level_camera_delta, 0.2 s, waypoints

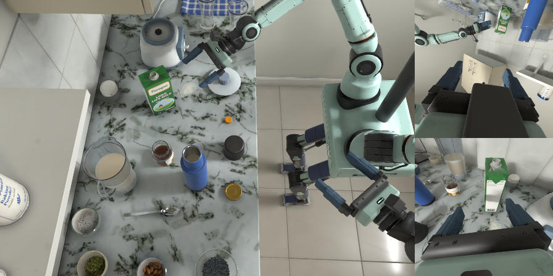R -65 929 658, -78 46 -42, -54 -17 82, 94. L 279 732 240, -60 19 77, -79 1 -62, 94. Camera 1092, -2 91 41, 100 2 0

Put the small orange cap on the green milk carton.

R466501499478504517500 L500500500
